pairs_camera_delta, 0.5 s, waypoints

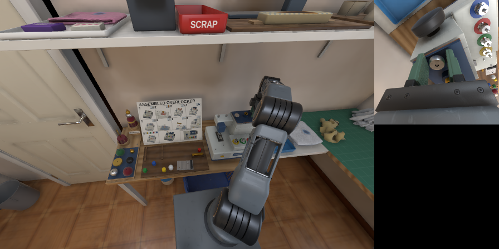R 402 -67 745, 1 69 73, -23 71 -67, 35. Base. Camera 749, 0 -68 -73

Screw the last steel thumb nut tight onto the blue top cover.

position x=+0 y=+0 z=+0 rotation rx=-0.6 ry=-46.2 rz=-49.1 | base forward=+0 left=+0 turn_left=+0.0
